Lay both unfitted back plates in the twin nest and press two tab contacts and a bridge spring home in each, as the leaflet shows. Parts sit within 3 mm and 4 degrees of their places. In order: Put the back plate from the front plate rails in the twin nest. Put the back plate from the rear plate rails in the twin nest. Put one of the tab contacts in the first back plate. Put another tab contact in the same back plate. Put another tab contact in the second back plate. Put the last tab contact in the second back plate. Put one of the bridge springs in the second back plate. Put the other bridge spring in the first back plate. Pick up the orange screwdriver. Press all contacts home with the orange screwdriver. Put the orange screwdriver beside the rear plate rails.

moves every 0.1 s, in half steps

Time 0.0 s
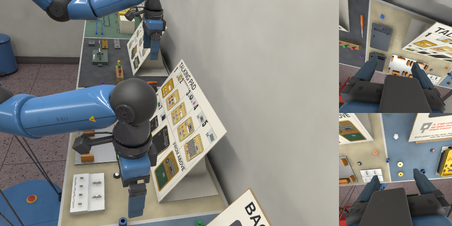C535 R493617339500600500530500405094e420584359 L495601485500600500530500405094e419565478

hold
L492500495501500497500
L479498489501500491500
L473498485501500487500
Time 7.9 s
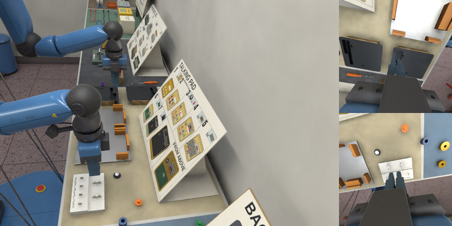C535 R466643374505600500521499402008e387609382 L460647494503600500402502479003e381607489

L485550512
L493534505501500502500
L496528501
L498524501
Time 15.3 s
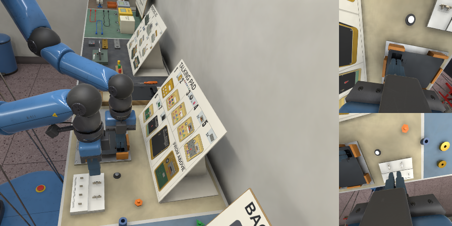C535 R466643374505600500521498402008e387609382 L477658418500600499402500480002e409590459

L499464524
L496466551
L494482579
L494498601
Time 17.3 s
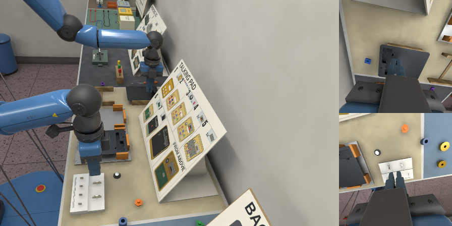C535 R466643374505600499521498402008e387609382 L498654505499600499402499480002e420587495

L536518505
L515522501
L506514498
L501504497
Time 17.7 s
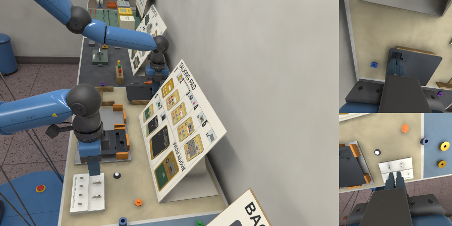C535 R466643374505600499521498402008e387609382 L503658506499600500402499480002e426581496

hold
hold
L499506498
L499514498
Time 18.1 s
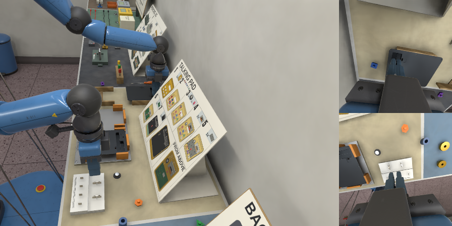C535 R466643374505600499521498402008e387609382 L503659506500600500402500480002e426581496

L499516498
L499514498
L500508500
hold
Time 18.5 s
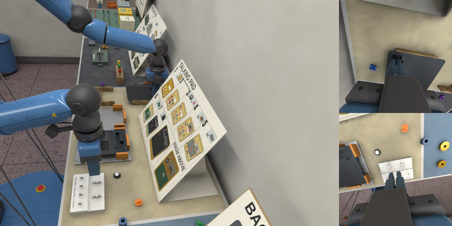C535 R466643374505600500521498402008e387609382 L503662505500600500402500480003e427580496

L500502500500500500495
hold
hold
L500498500
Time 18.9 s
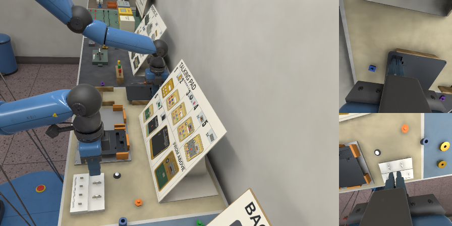C535 R466643374505600499521498402008e387609382 L503662505500600500402500480000e427580496

hold
hold
hold
L500486500
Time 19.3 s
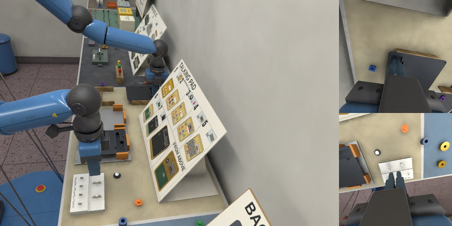C535 R466643374505600499521498402008e387609382 L503662505500600500402500480000e427580496

L498470501
L493456498
L481450496
L453464488
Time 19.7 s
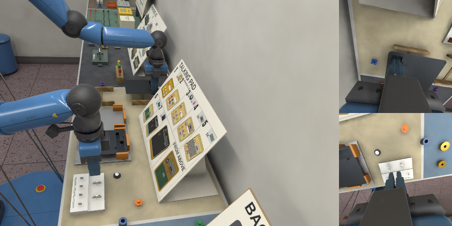C535 R466643374505600499521499402008e387609382 L500652505500600500402500480000e423585495

L423484483
L407496480
L403500477
L410502460
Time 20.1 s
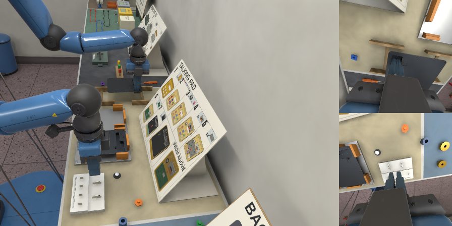C535 R466643374505600500521498402008e387609382 L480651500501600500402501480000e403598492

L426502441501500502500
L450504421503500501500
L475504407503500501500
L488502402503500501500
